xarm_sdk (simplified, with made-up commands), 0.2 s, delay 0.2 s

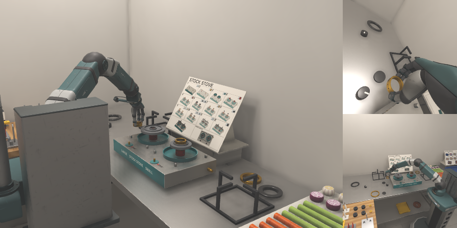R 512 -569 119, 0 0 -100, 60 -80 0, 43, tips 15 17 124, 24 75 126, 7 74 125. Base. Camera -1035 274 695, 79 -54 -29, -56 -83 1
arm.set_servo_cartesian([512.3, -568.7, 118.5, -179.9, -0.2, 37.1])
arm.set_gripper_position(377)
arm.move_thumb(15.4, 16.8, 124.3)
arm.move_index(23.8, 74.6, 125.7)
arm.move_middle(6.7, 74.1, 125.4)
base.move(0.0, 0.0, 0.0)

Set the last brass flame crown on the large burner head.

arm.set_servo_cartesian([499.9, -568.1, 148.3, -180.0, -0.3, 36.1])
arm.set_gripper_position(246)
arm.move_thumb(16.3, 27.6, 122.5)
arm.move_index(23.1, 68.6, 124.9)
arm.move_middle(6.6, 70.0, 124.1)
base.move(-0.1, 0.0, 0.0)
